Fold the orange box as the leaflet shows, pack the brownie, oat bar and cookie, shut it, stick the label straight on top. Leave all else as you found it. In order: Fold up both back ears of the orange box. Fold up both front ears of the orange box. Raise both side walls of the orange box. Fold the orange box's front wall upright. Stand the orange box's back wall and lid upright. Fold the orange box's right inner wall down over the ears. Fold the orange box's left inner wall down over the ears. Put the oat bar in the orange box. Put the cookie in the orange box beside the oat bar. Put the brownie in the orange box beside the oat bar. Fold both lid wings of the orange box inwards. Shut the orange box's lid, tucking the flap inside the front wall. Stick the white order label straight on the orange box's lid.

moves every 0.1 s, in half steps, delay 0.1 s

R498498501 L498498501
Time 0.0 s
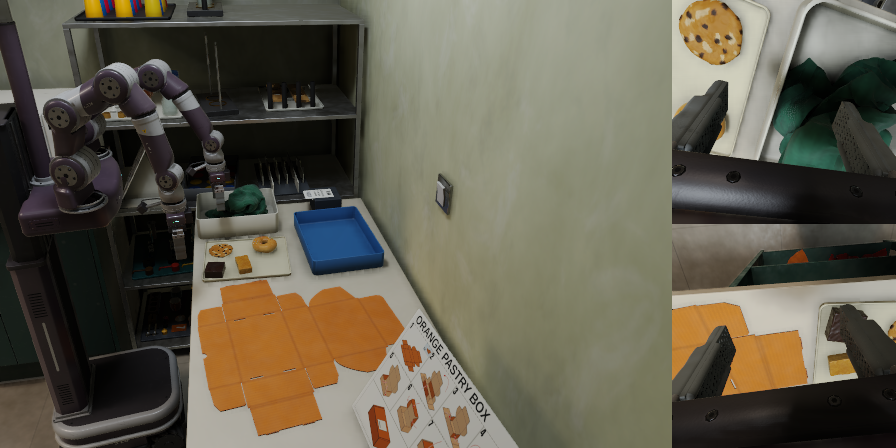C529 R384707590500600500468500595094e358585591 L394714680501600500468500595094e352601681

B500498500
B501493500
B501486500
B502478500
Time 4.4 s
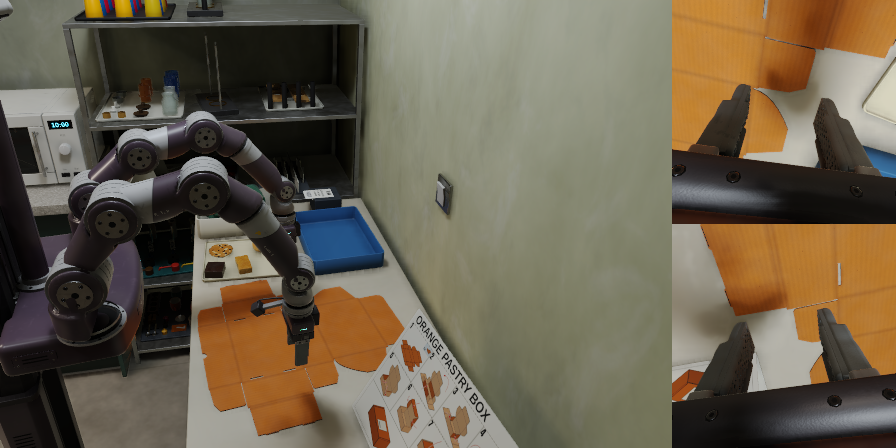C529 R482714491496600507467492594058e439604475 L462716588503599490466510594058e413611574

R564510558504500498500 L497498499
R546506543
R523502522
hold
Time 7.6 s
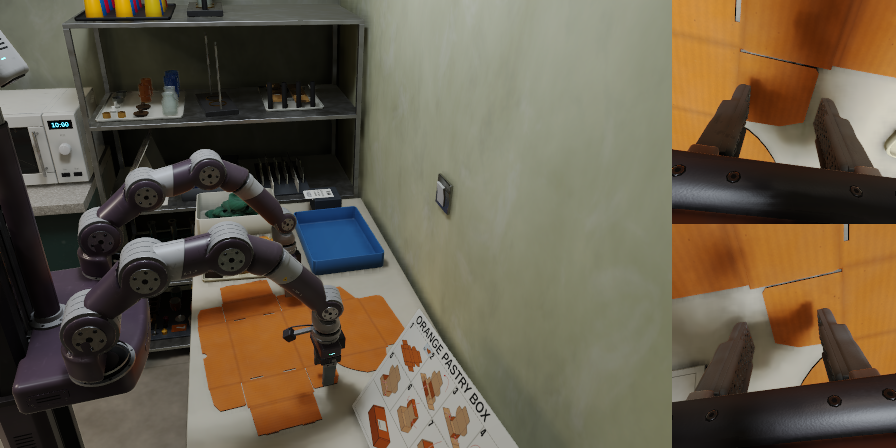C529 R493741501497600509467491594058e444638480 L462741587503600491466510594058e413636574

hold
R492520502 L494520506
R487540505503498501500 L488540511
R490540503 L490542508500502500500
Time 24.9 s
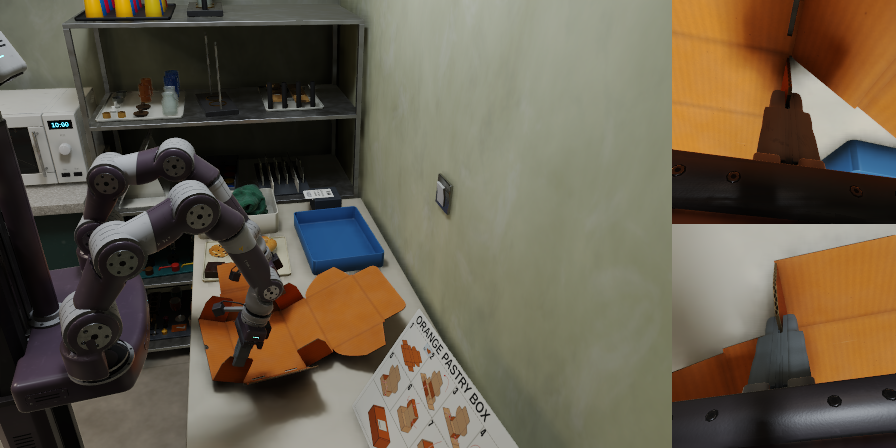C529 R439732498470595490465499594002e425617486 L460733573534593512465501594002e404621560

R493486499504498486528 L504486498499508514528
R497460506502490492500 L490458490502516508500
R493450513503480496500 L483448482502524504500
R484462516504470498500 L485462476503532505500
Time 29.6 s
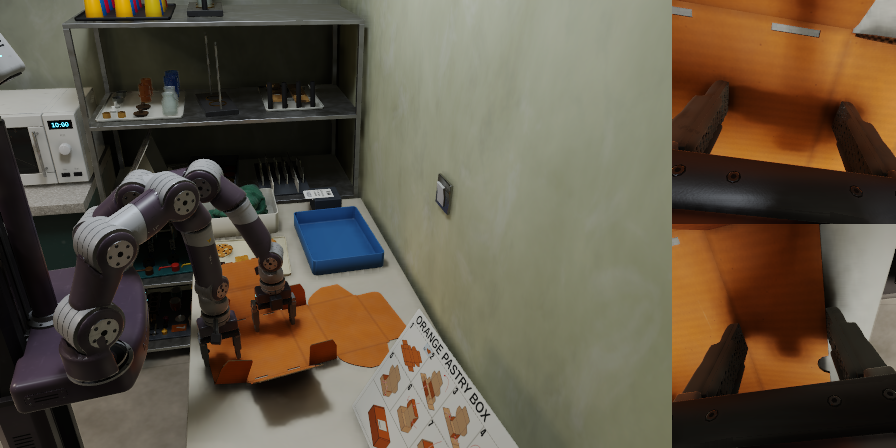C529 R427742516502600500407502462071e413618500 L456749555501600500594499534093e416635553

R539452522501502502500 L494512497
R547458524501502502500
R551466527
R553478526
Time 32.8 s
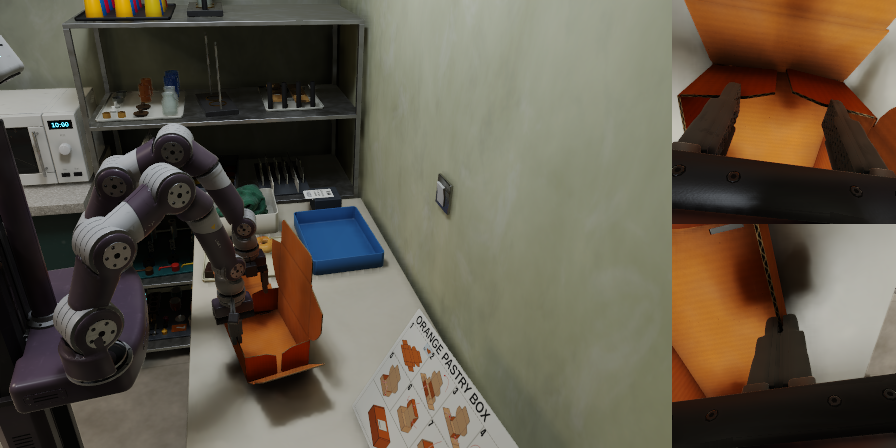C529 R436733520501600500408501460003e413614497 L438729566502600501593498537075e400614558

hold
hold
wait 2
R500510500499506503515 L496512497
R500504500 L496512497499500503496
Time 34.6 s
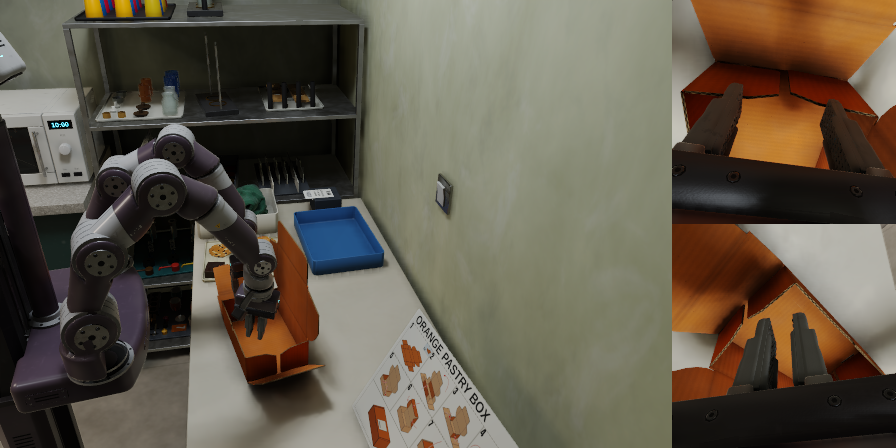C529 R454712499488599510404486523018e418605474 L438730565501600501593499538071e400614558

R551498440502538508500
R550498438502538508500
R551498435502538508500
R549498435502538508500
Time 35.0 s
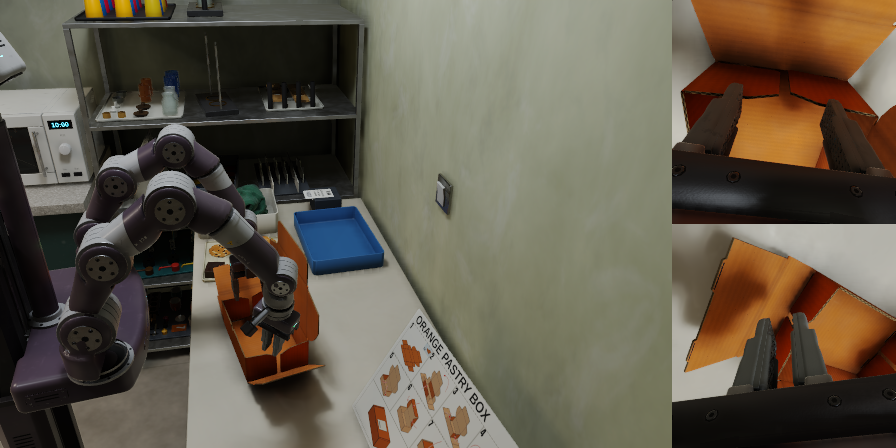C529 R465712485485597517415479548018e426609466 L438730565501600501593499538071e400614558

R541500434502538508500
R537506434502538508500
R526532447503538510500
R512556468502536508500
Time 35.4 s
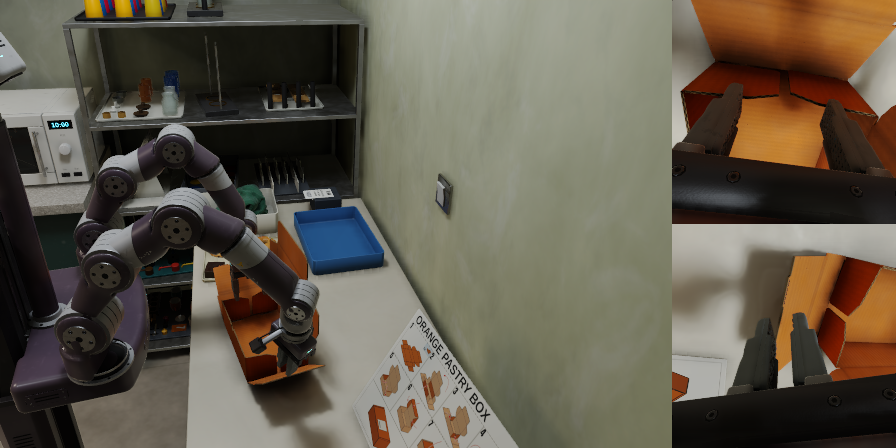C529 R474713471484596524433472569018e433614458 L438729565501600501593499538071e400614558

R503572489502538508500
R496574505504536507500
R494576510503526505500
R492566514499516503500
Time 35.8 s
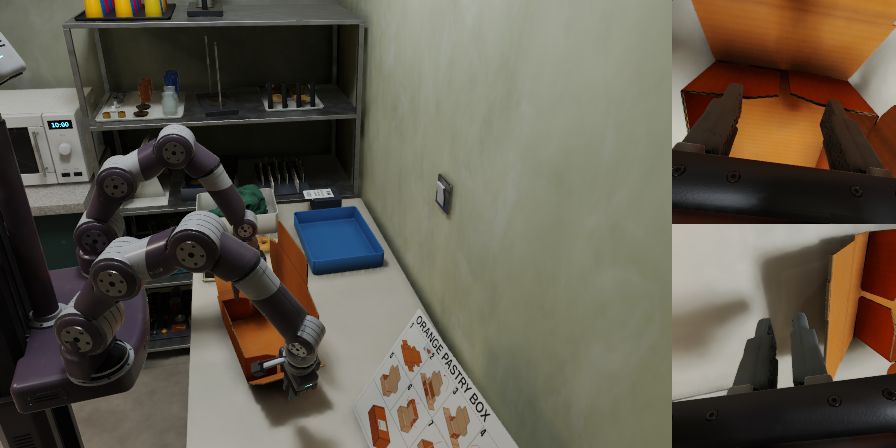C529 R475729469485594531456466583018e440624455 L438730565501600501593499538071e400614558

R485524531500508500500
R476480547500504500503
R471448559
R468436566500500500526
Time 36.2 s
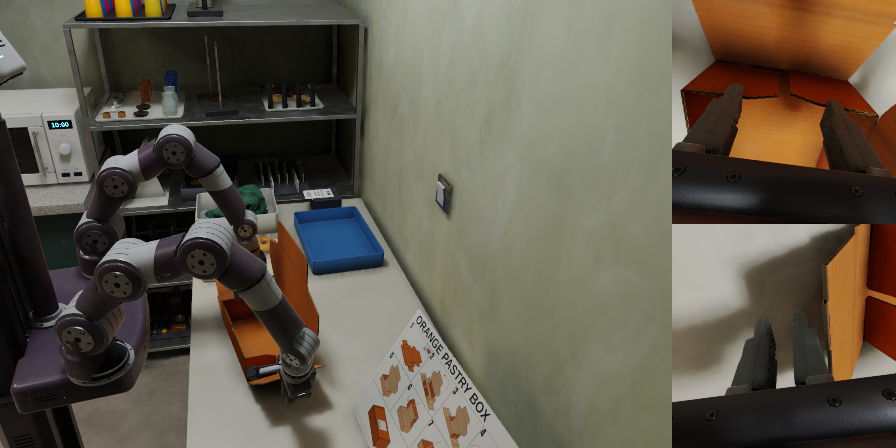C529 R472732477486594531462466586021e437621460 L438730565501600501593499538070e400614558

R465448574
R464470579500498500540
R463488577499498498540
R464500572496500497517
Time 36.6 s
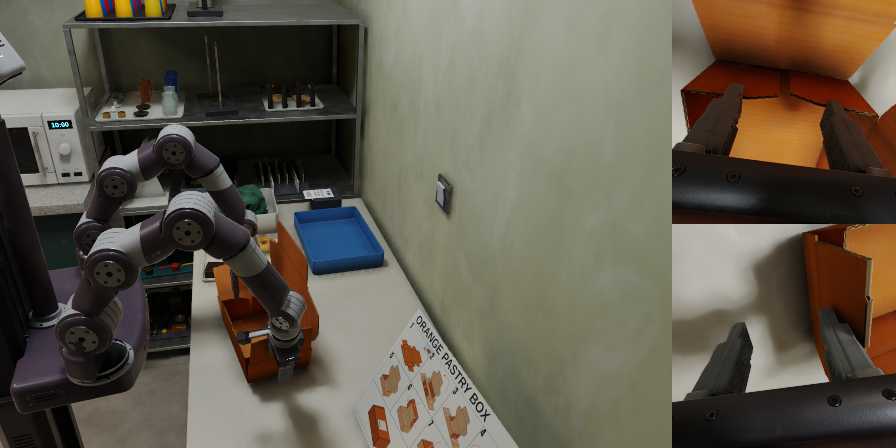C529 R465723493487594530461467586087e430614469 L438730565501600501593499538070e400614558

R468514563489500497500
R473526556483498493492 L497510499
R477538549482498492500
R479546541481500490480
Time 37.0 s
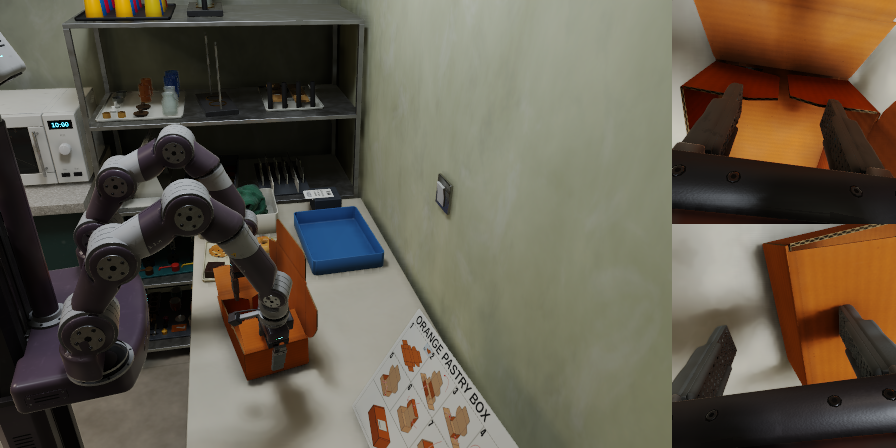C529 R459727505491597521460477589084e428615480 L438729565501600501593499537070e400614558

R483552527479500491500
R491554512478500494491
R494552501477498504500
R494546489477498512486
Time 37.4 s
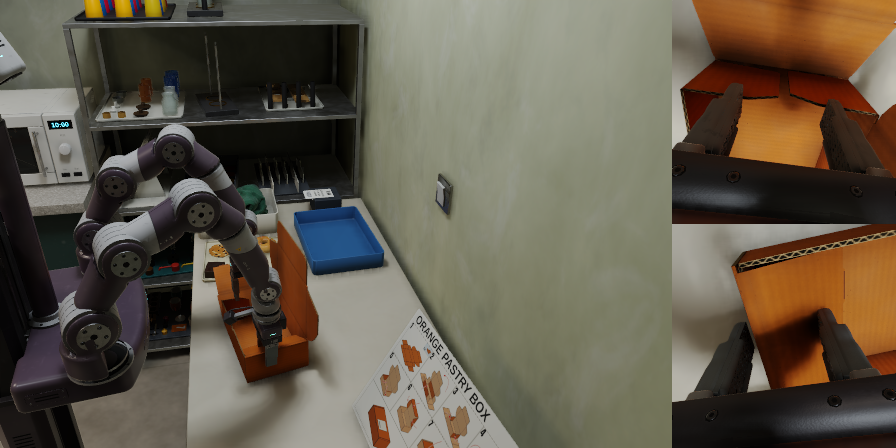C529 R456738511495600506459493591059e430622491 L438730565501600501593499537070e400614558

R494536485478498514500
R494524485481498515493
R495512482481498520500
R496506480482498521487
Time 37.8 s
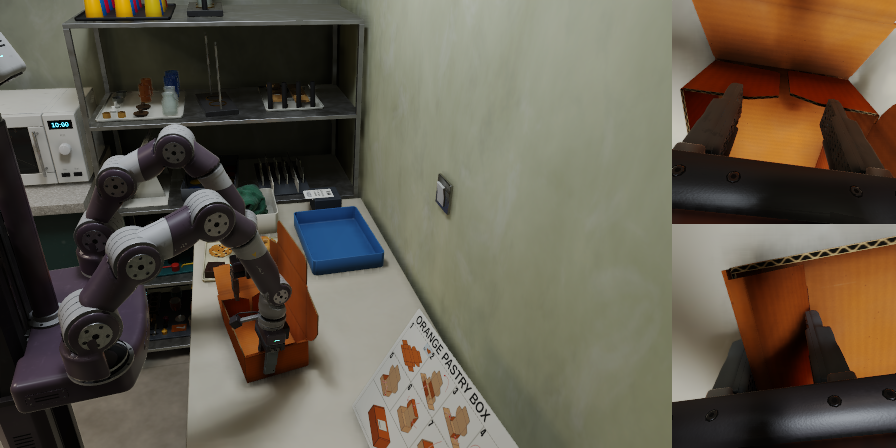C529 R455744508484598491458502591038e435630495 L438730565501600501593499537070e400614558

R500498479487500514500
R501498481492500507490
R500496488499500503490
R501494493502500504490
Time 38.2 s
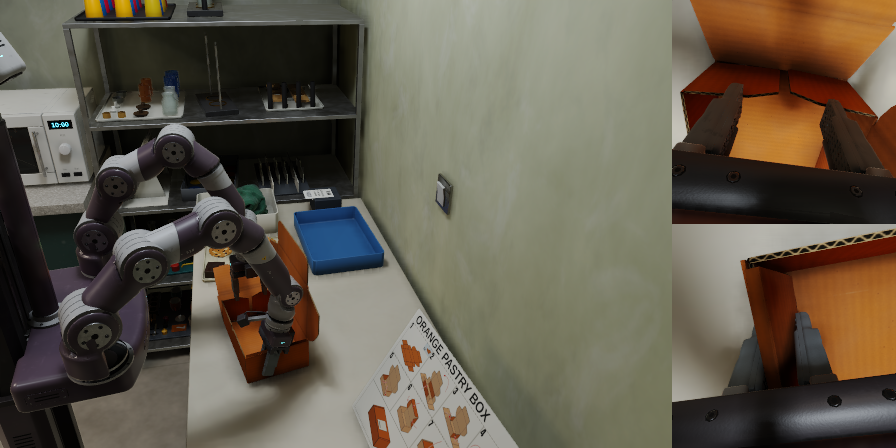C529 R456744505475596486458502591019e437631494 L438729565501600501593499537070e400614558

R499494494501500502500
hold
hold
R499498498
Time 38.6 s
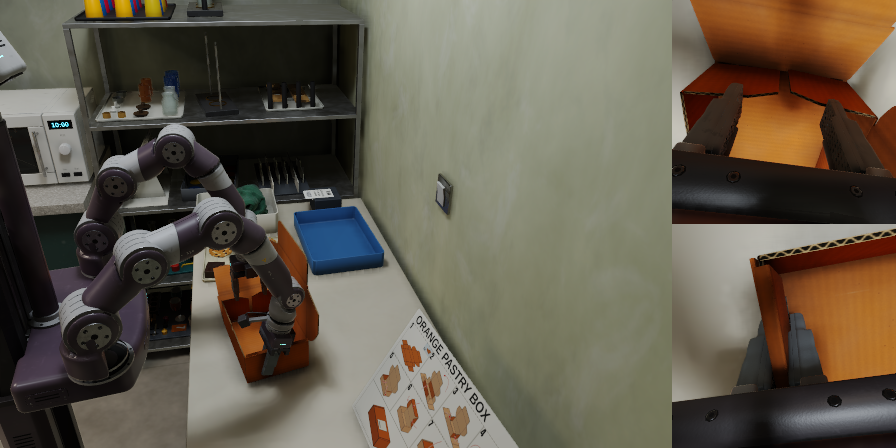C529 R456743504474596487459501591013e437631493 L438729565501600501593499537070e400614558

R499500498
R497510499
R497522499 L497504499498500501480
R496528500497500499500 L496474500496494502500
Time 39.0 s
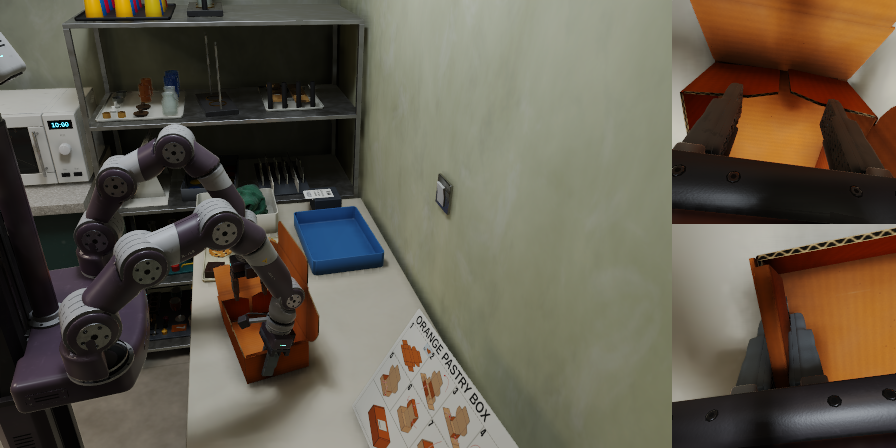C529 R456745504474596488459501591014e437632493 L438729565501600500593499537070e400614558

R495534498 L495442503496484502460
R495528498498498501507 L493432508495474503468
R494524497498498501510 L487446518493466504500
L479466532491462505500
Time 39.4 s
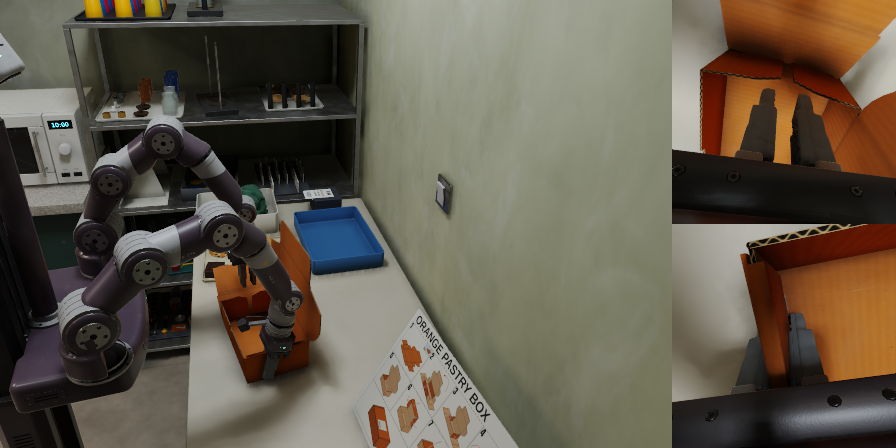C529 R456747505477597488459501591024e438633494 L436717567499600496585502553018e393608559

R491520496 L475480541491462505500
L469490544491462505500
L470496546490462503500
R488518495494498510492 L469498547491462505500
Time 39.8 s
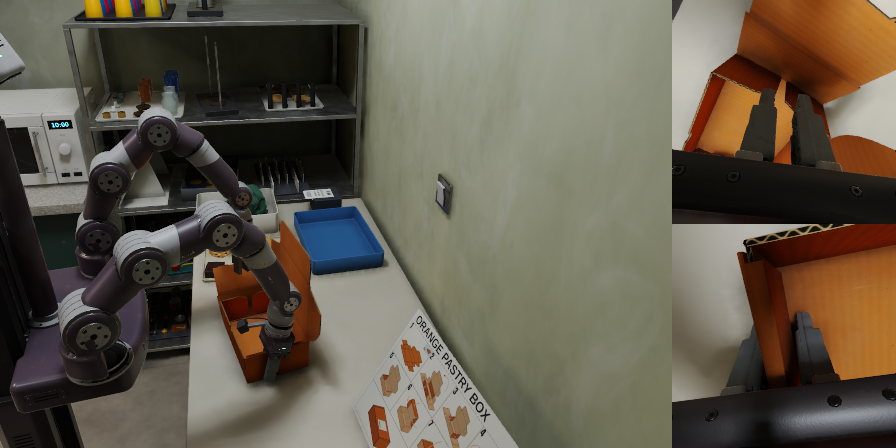C529 R457747505478597489459501591024e438633494 L430715577499599489566509575018e388606566

L469500547493464504500
L470500546493464504500
L470498546493462504500
L471498548493462504500
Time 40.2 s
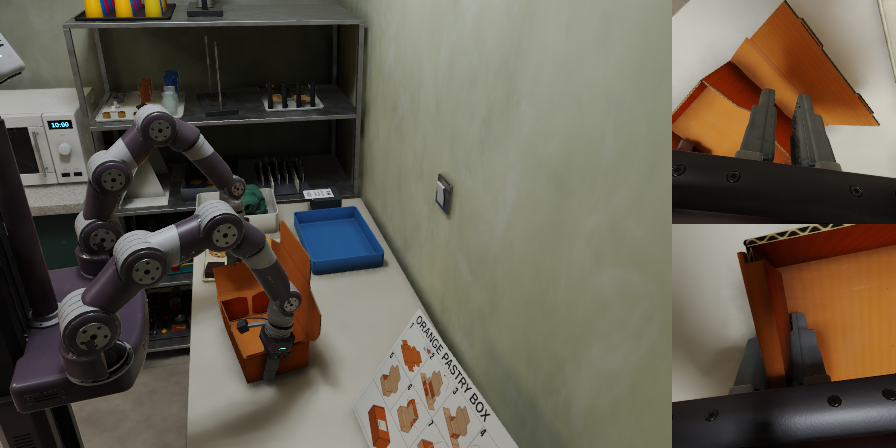C529 R457747505478597489459501591016e438633493 L423715587501598482542516589018e385606573

L471500548491464505500
L474500548491464505500
L477502549493462504500
L482516542493462504500
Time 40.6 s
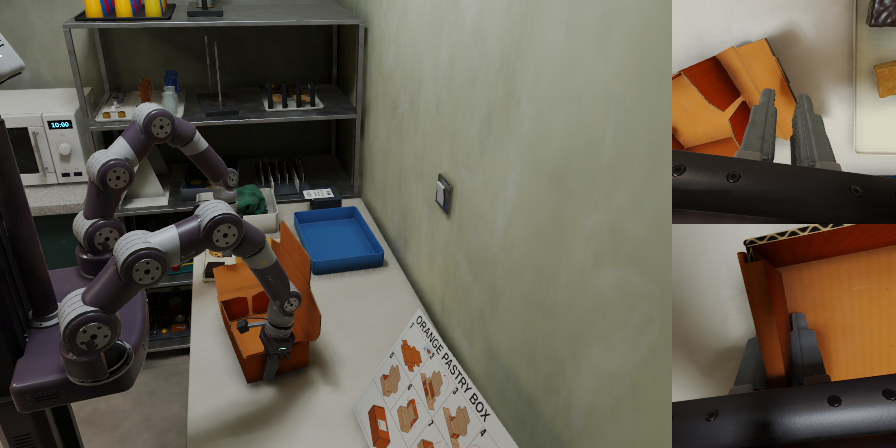C529 R457747505478597489459501591016e438633493 L417715598504597476515523596018e381607581

L486532533493464504500
L492544518491464505500
L498552505493462504500
L503556496493462504500
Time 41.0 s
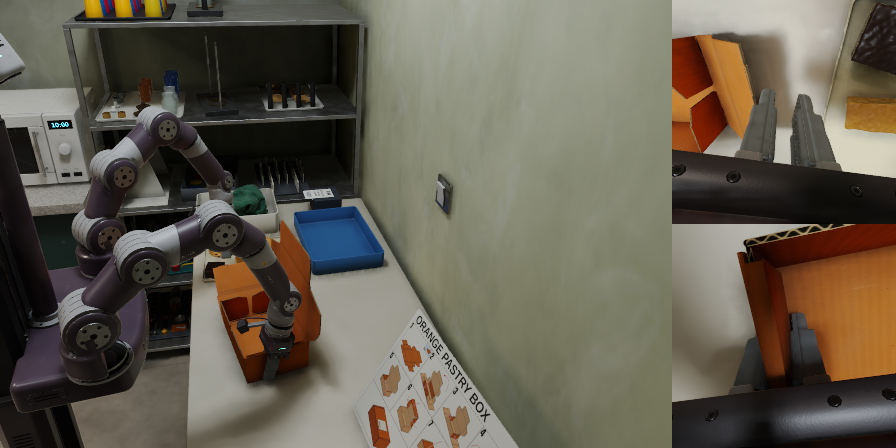C529 R457747505478597489459501591016e438633493 L415724602509595471487530595018e383613589

L502556492493464504500
L504562491493468504500
L507562487495472503500
L514524472498484501500
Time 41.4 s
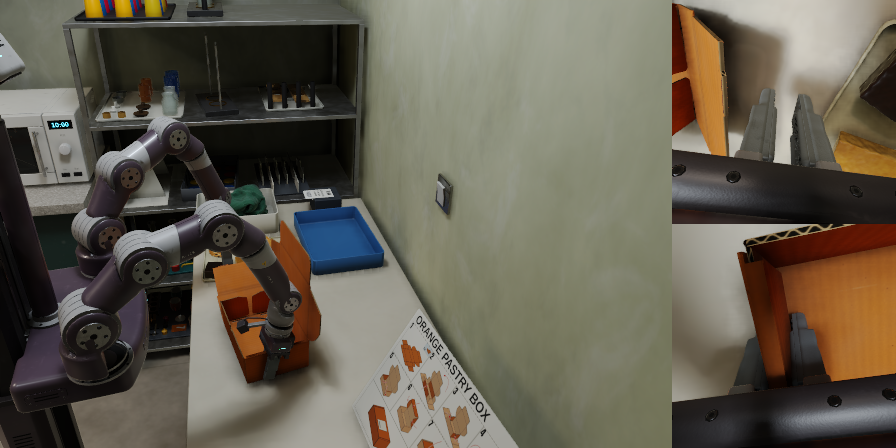C529 R457747505478597489459501591016e438633493 L416737601513594469463534587018e387622594

L521480452
L525444441
L527432437499500498519
L531440431
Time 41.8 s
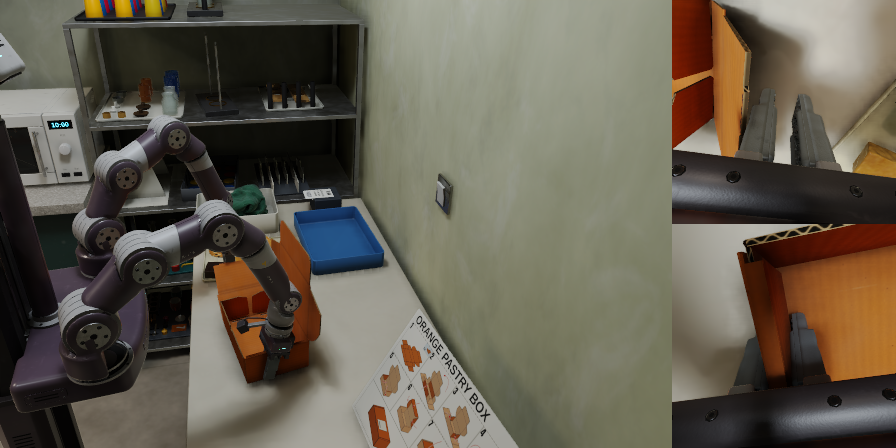C529 R457747505478597489459501591016e438633493 L421729589515594470461534586030e387615584

L536458423500502500540
L535478422500502500540
L535492422500500500527
L529506432506500503500
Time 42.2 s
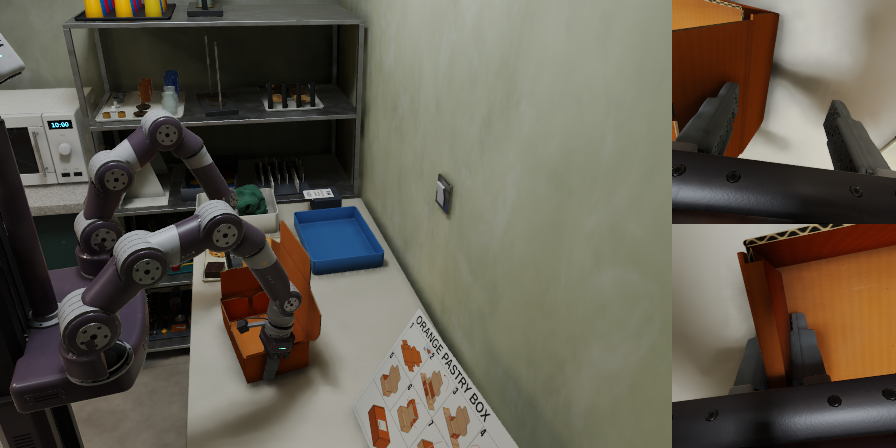C529 R457747505478597489459501591016e438633494 L428723573514594471461533586093e389610572

L527516442513500507495
L524530448516500509500
L521544454519502510484
L516552466521502509500
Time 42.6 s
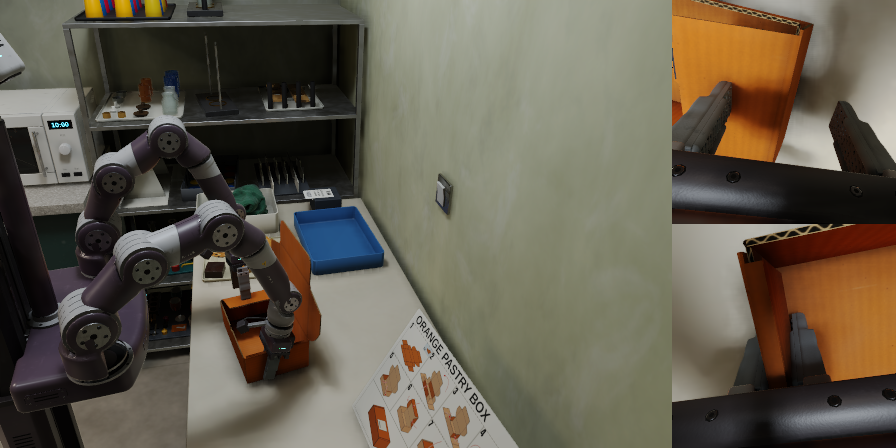C529 R457747505478597489459501591016e438633494 L433729561508598482460519589074e397612563

L509554479519500510488
L501554490516500516500
L493554499511502524486
L487546505505502527500
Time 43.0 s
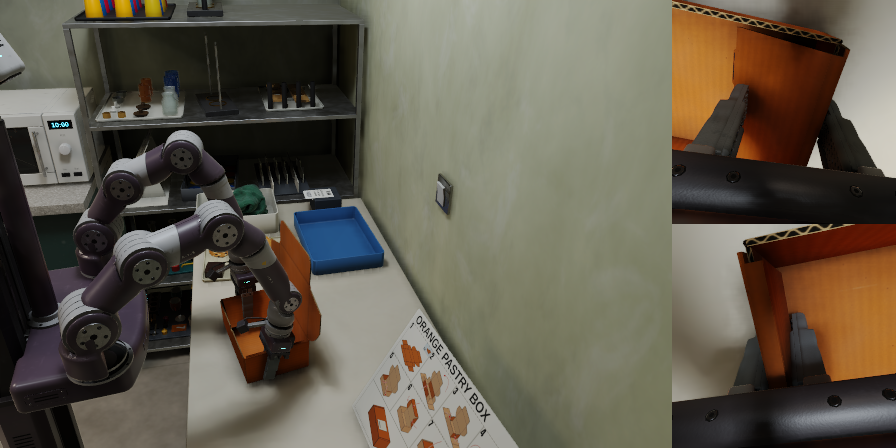C529 R457747505478597489459501591016e438633494 L434741559496600494459504591048e407621558

L486532508502502529490
L482516510498502530500
L482508510497502529488
L484500513498502517500
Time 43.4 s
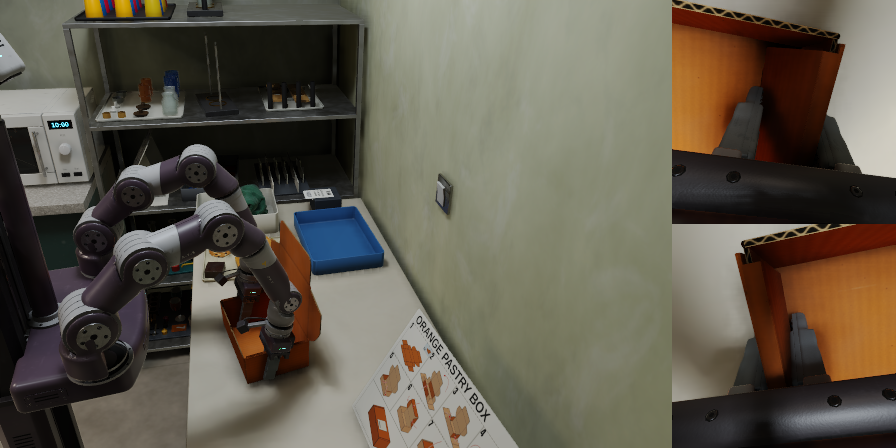C529 R457747505478597489459501591016e437633494 L431745560476597493460497592030e413628559

L487498514501500511490
L490496510498500505490
L494494506496500500490
R490516494496500509500
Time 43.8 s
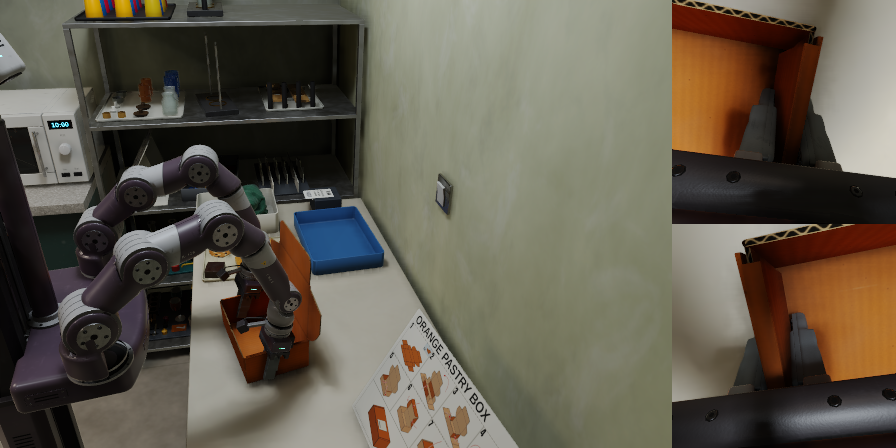C529 R456747505479597488459502591016e437633494 L430744562474596489460499591014e413628562

L498496501501500502500
hold
L498498501
L498500501
L495510498
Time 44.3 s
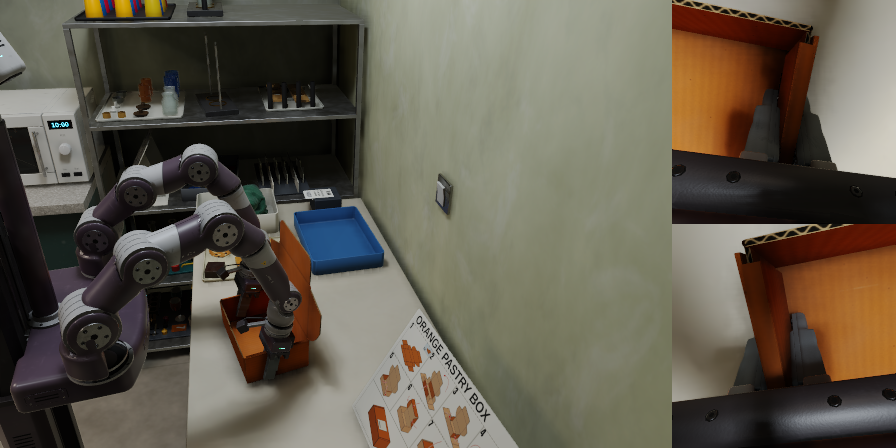C529 R456747505479597488459502591016e437633494 L430744562474596489459499591014e413628562

L491522496501498502500
L491528496
L491532496
L494526497
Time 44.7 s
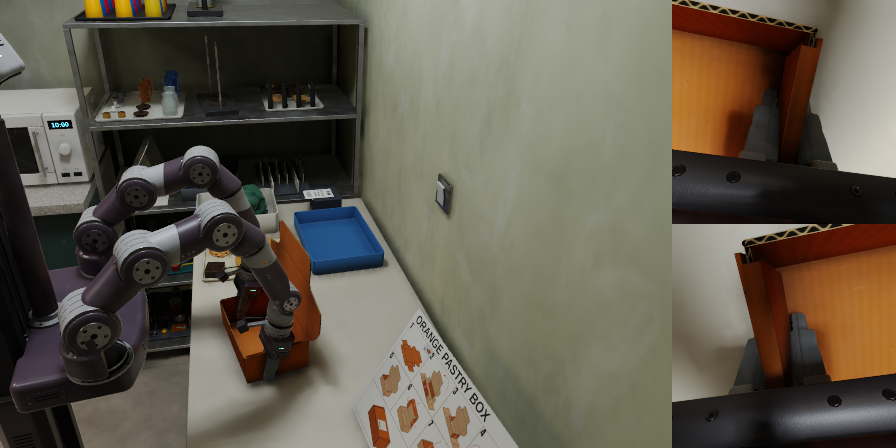C529 R456747505478597488459502591016e437633494 L429746562474596489459499591015e414630562

R490516494496500509512 L494522497502500504514
R490506494 L491512496
R494490497497500506500 L494494497502500504500
R508456502502498492500 L505460502507500492500
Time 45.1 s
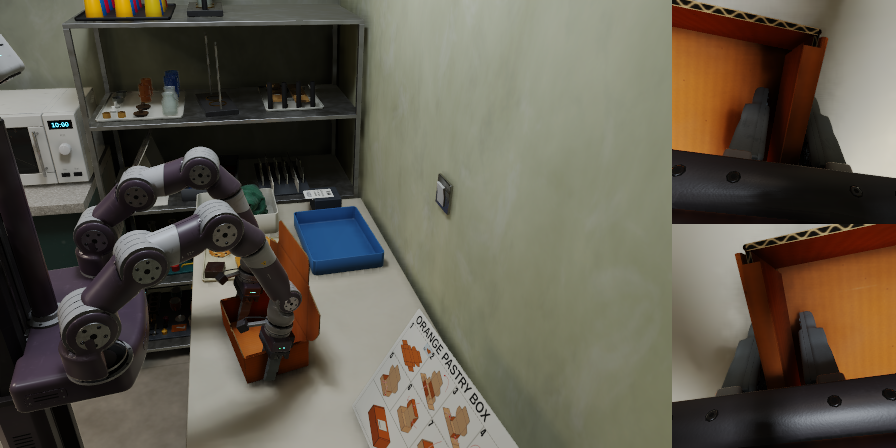C529 R456747505477597488459502591028e437633494 L430747562476596490458499591029e413629561

R525420512509498475500 L524422510514500476500
R531402515514498467500 L531402515517500468500
R528408514514498467500 L530408513517500468500
R522434511509500479497 L523434508510500481500
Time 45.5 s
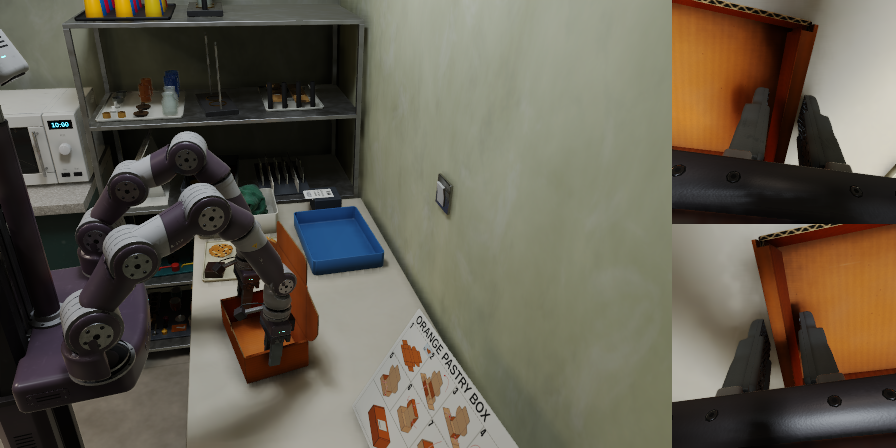C529 R462731507496600495458503591028e426616488 L435731564494600500458497591029e401613557

R507470505502500495472 L508470502504502495472
R502502504 L503502501
R501520502500500500500 L500520500500500500500
R497530499 L497530499
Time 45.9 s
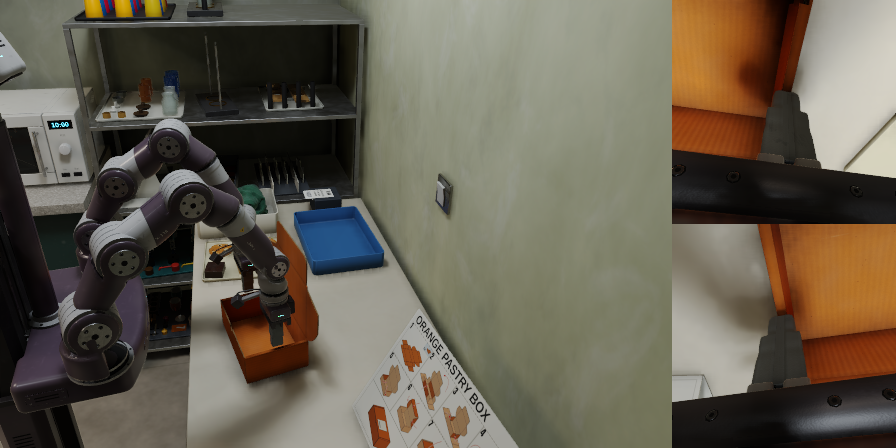C529 R464726509502600497458503591000e425615488 L437726565499600504458496591000e399612557

R496530497 L497530499
R496522497 L497522499
R497518499 L497518499
R496496497 L496496500
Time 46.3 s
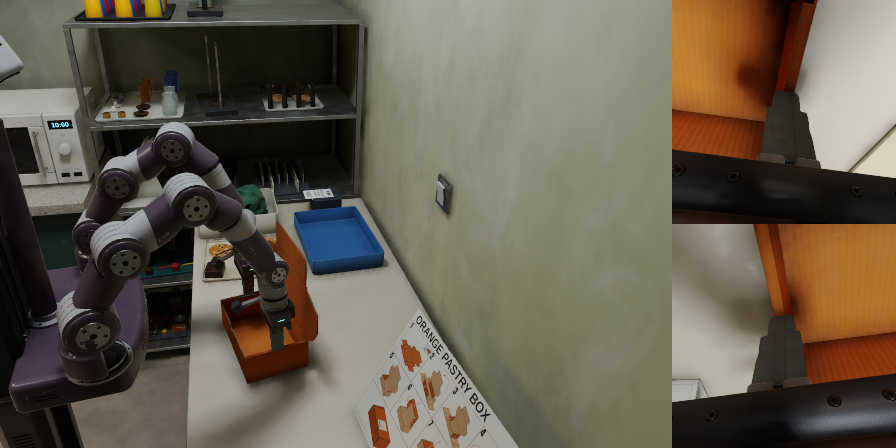C529 R464728508503600498458503591000e426616489 L437728565500600504458497591000e401613557

R496474497 L496476500
R497470499 L497472499
R495482498 L496482497
hold
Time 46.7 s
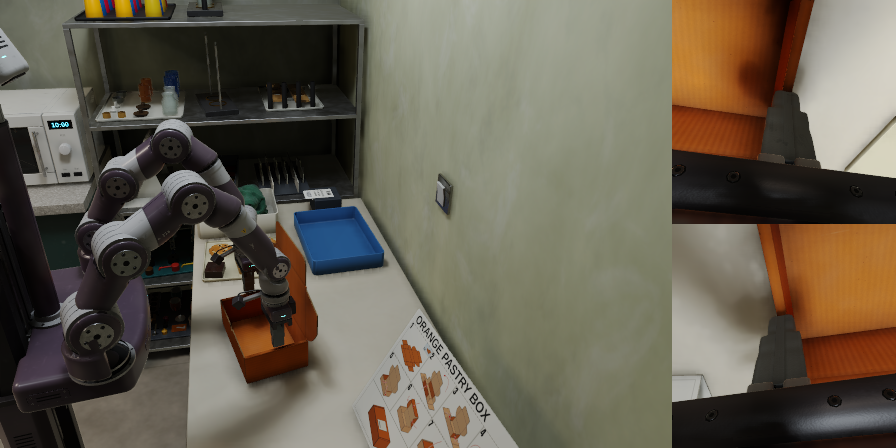C529 R463724508502600497458503591000e424613487 L437725565499600504458496591000e398610556

hold
hold
hold
hold
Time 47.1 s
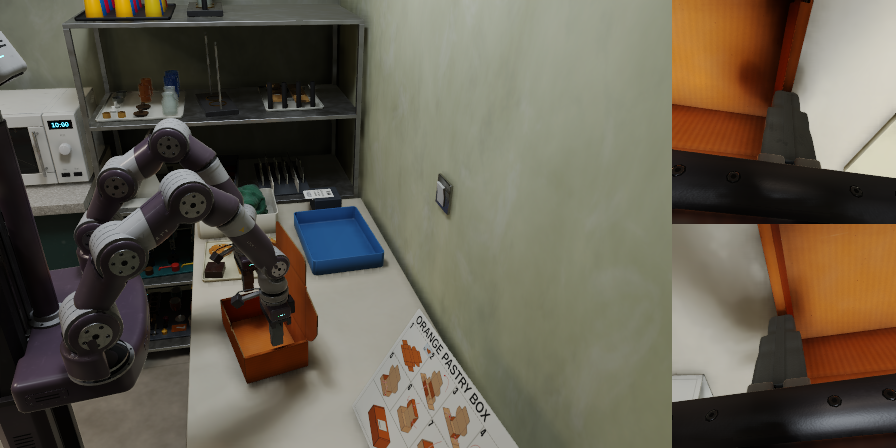C529 R464724508502600497458503591000e424613487 L437724565499600503458496591000e398610556

R496500500
hold
hold
hold
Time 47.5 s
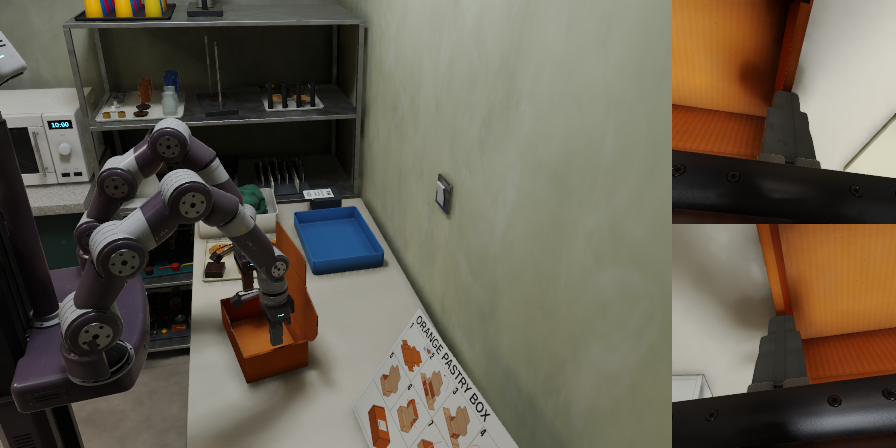C529 R463724508502600497458503591000e424613488 L437724565499600504458496591000e398610556

R500496500e501504502 L497496499e507496501
R500486500e505488502 L497488499e505488502
R497474499e505472504 L497476499e503478501
R497464499e504464503 L500464500e503466501
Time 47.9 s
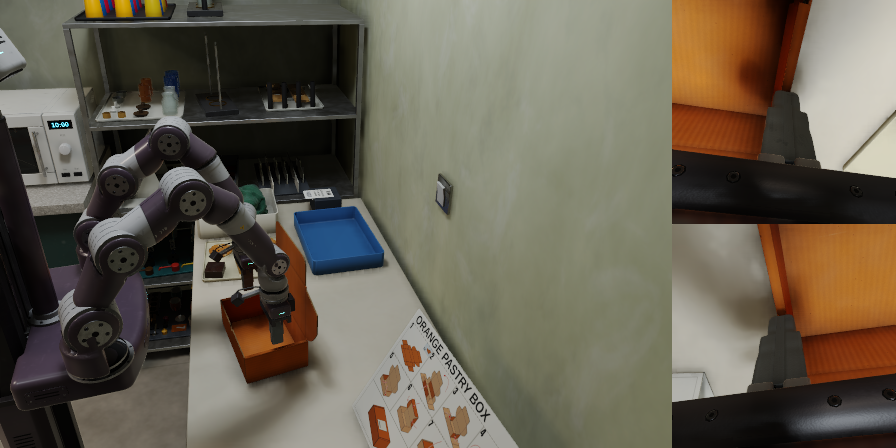C529 R463721509502600497458503591000e424610488 L437722565499600504458496591000e398607557

R497454499e504456503 L497454499e505456502
R497444499e500448500 L497444499e500448500
R497442499e497448499 L497440499e496448500
R497446499e499452498 L497446499e497452499
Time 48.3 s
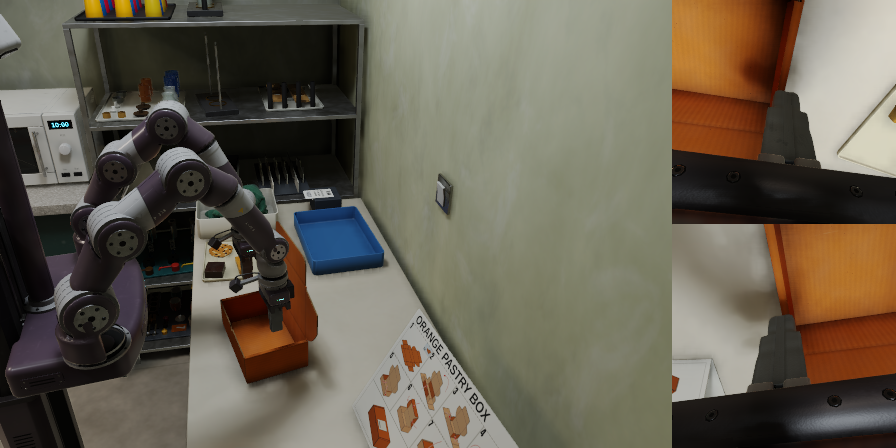C529 R463710509502600497458503591000e424599487 L437710565499600504458496591000e398596556

R499452498e503456501 L499452498e503456501
R499454498e503456501 L500454500e503456501
R499456498e503458501 L498456501e503458501
R497454499e501456502 L497454499e500456500
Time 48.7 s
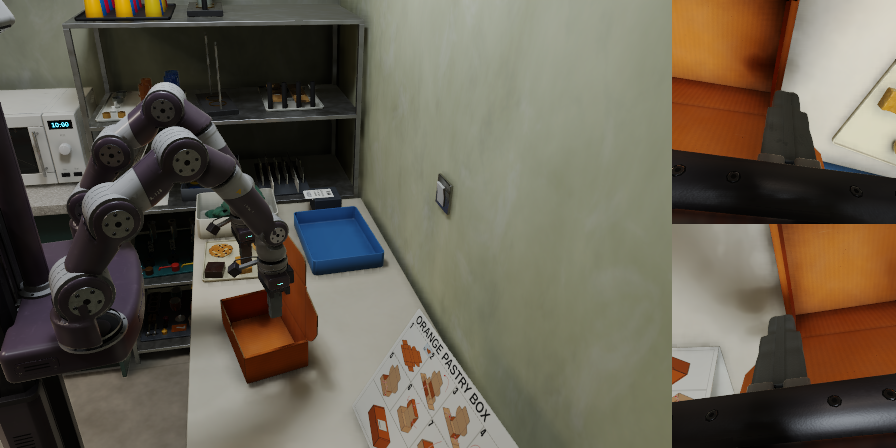C529 R463700508502600497458503591000e424589487 L437700565499600504458496591000e398586557

R497452499e501456502 L497452499e500456500
R497454499e501458502 L497454499e503456501
R498456501e503458501 L497456499e504458500
R498454501e503458501 L499456498e503458501
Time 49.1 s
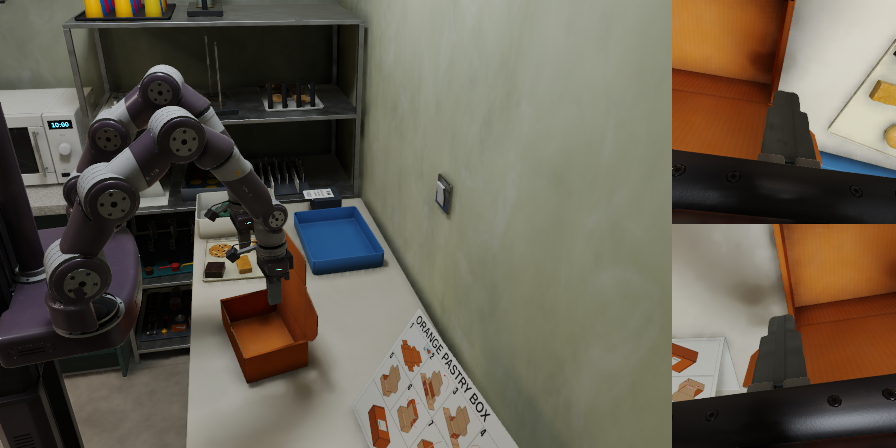C529 R463690509502600497458503591000e424579487 L437690565499600504458496591000e398576556

R497458499e504460503 L499458498e503460501
R499468498e506464503 L497466499e508464502
R499480498e506478503 L497478499e508478502
hold
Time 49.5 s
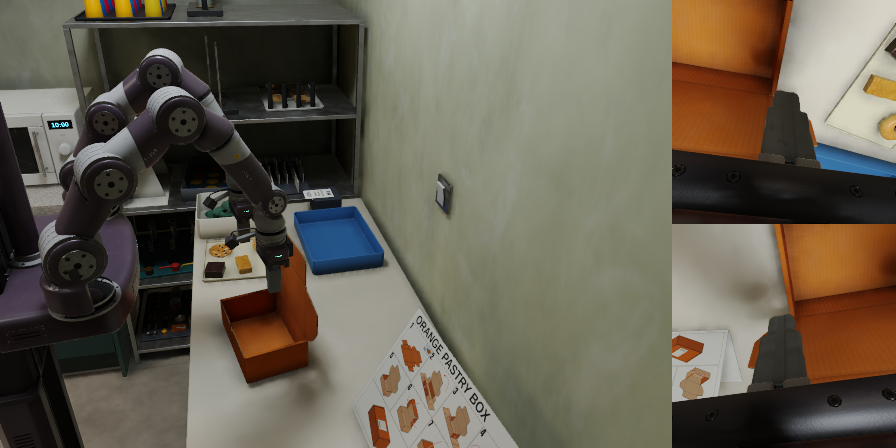C529 R463683508502600497458503591000e425572488 L437683565499600504458496591000e399569557

hold
hold
hold
hold
R495498498 B501499501
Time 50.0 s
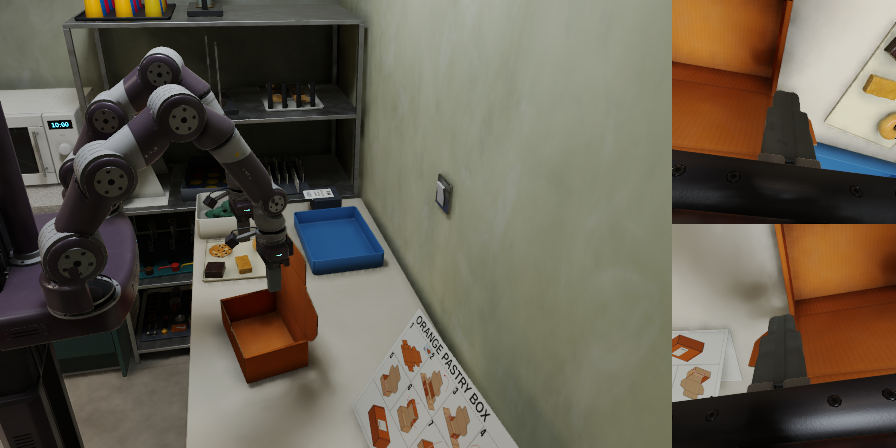C529 R463683508502600497458503591000e425572488 L437683565499600503458496591000e398569557

R490498494500502500500 L495498496500502500500 B503498504
R485498490500504500500 L493498492500504500500 B505496509
R483498486500504500500 L491498491500506500500 B507494512
R480498484500506500500 L490498490500506500500 B509492515
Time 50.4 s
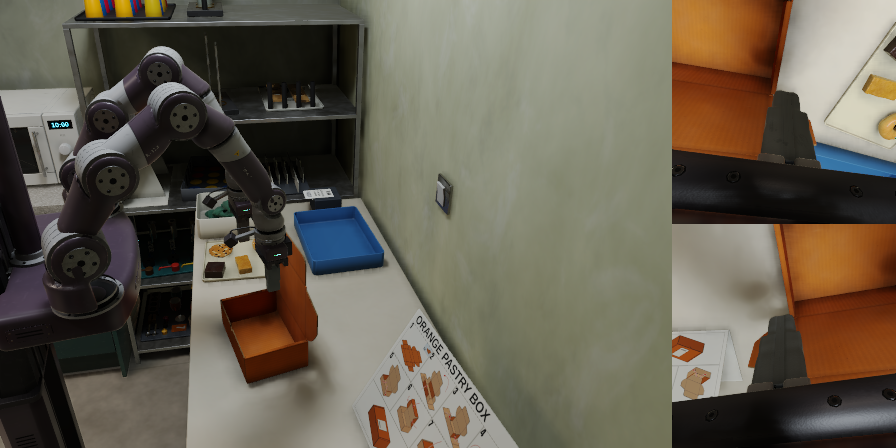C529 R463683509502600497458503591000e426571488 L436683565499600503458497591000e399568556

R476498481500506500500 L489498488500506500500 B511491516
R476498481500506500500 L489498488500506500500 B511491516
R477498483500506500500 L487498489500506500500 B510492516
R476498486500506500500 L488498491500506500500 B509493515
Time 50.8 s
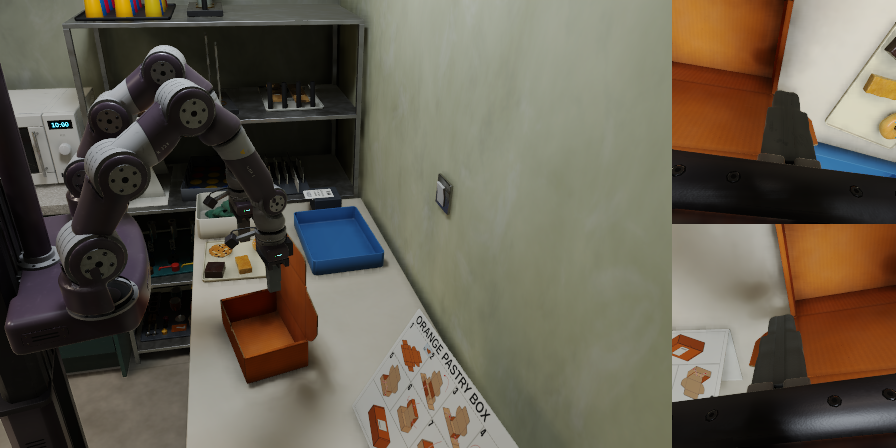C529 R463683508502600497458503591000e430568488 L437683565499600504458496591000e401567555

R478498489500506500500 L489498492500504500500 B508494512
R485498493 L491498496500502500500 B506495508
R491498496 L494498497 B503497505
hold
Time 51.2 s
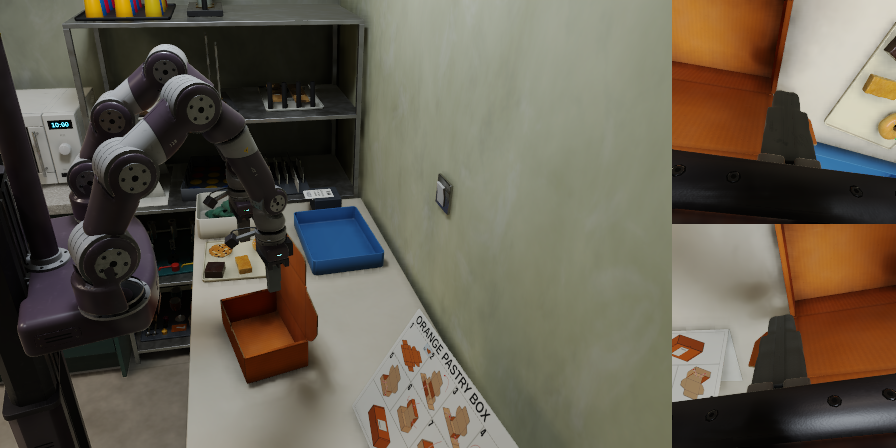C529 R463683508502600497458503590000e432567488 L437683565499600504458496590000e402567555

hold
hold
hold
hold
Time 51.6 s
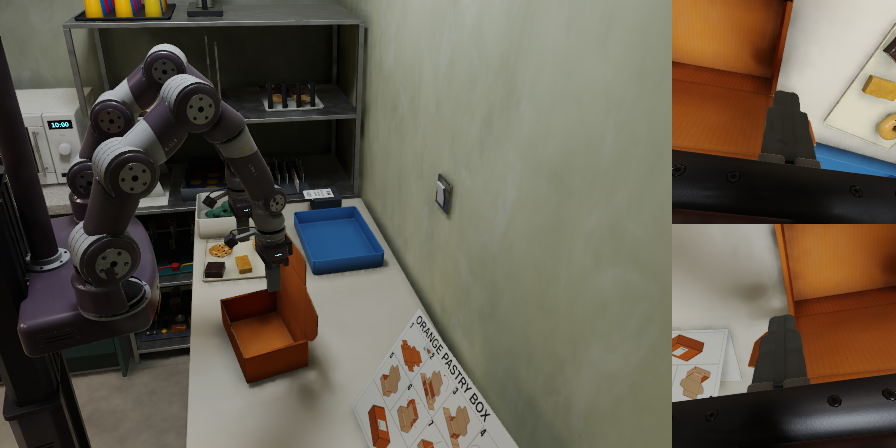C529 R463683509502600497457503590000e432567488 L437683565499600504458496590000e402567555

hold
R506506490506486499511 L486522519500484500514
R514512483512470498540 L472546540500468500540
R516514480514464497540 L468556550499460498540
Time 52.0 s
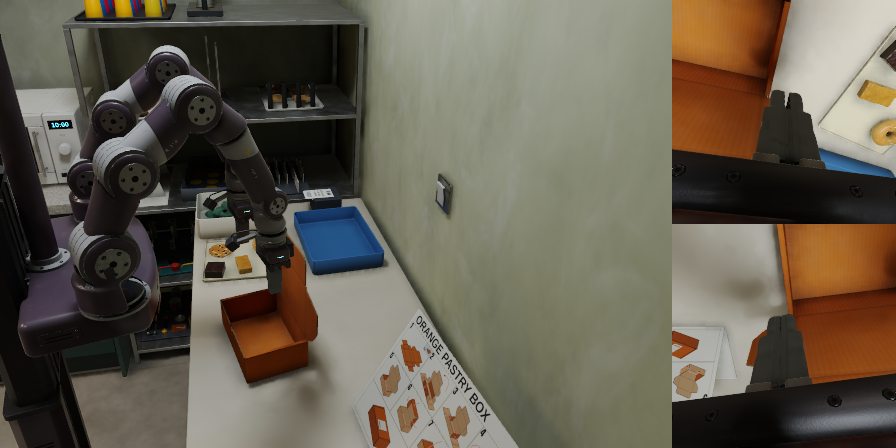C529 R465685507502600502448500585031e433568486 L434688569498600503447496585034e404570559

R516514480514464497513 L471556550501460497527
R516514480516464496500 L471556550501460497500
R516514480516464496500 L470554549502462499500
R514516481513464495500 L467554548502462499500
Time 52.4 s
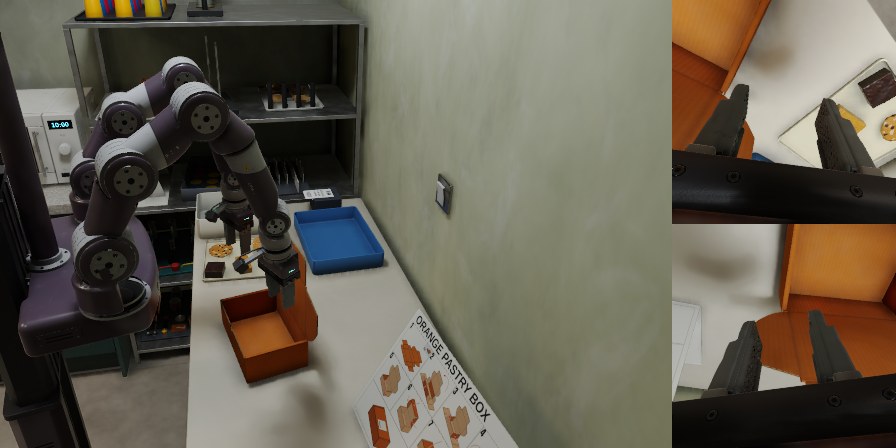C529 R469688503502599514427492568044e438570480 L428701580498600502425497566061e408578569

R514516481513462495500 L468556550501460497500
R515514482514462497500 L471554550499460498500
R517514481514464497500 L472552552500462500500
R516514480516464496500 L474548557502462499500
